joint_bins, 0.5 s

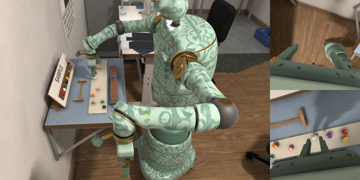R joints 76 38 -75 97 111 -113 95, 499 -188 898, -1 0 -100, -3 -100 0, 28. L joints 31 101 -20 100 137 -111 43, 365 546 1056, 0 0 -100, 0 -100 0, 110. Torso joints 316. Base. Camera 400 966 1712, -11 -76 -64, -99 12 3

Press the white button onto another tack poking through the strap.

117 125 128 121 113 138 119 66 128 128 128 128 128 128 128 255 128 128 128 128
